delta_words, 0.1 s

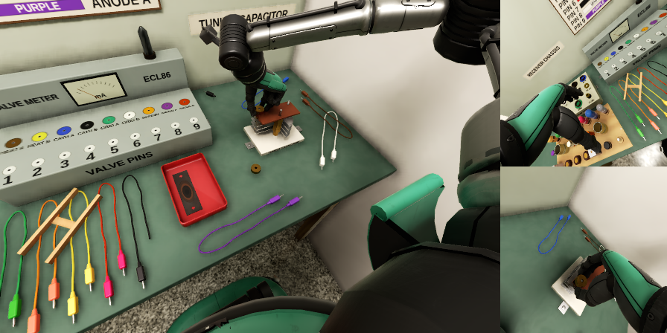R 49 359 445, -1 100 0, 73 1 68, 26, tips 14 27 124, 24 67 125, 6 68 125, -10 43 56, -22 42 51. L -454 190 -25, 0 100 0, 46 0 -89, 96, tips 15 12 123, 21 -106 124, 4 -106 125, -13 -107 122, -28 -104 102. Base. Head -28 47. Camera 1261, 6 81 58, 100 -7 0

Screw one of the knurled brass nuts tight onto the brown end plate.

R right 0 ccw 31 open 2t500498500i500500500m500500500r500499502l501498503 L right 0 B500500500
